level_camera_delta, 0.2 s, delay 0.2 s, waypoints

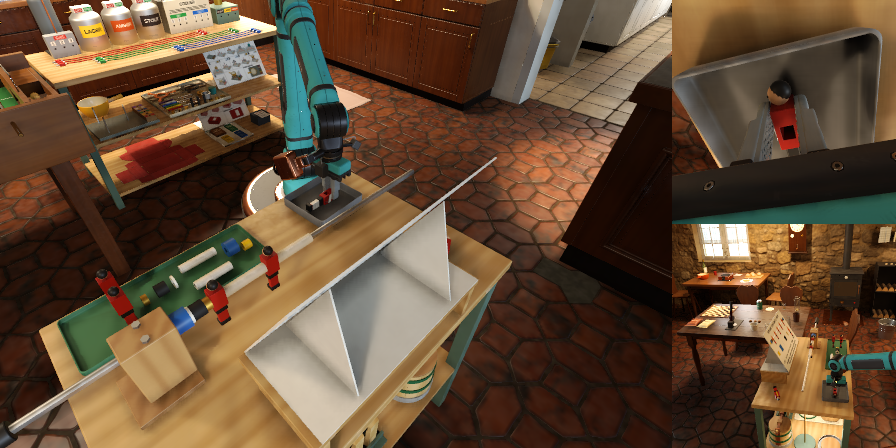R -17 647 867, 0 100 0, 73 0 -68, 22. Base. Camera 672, 0 66 75, 100 0 0

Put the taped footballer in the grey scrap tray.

R500500501500500500528 B500500500
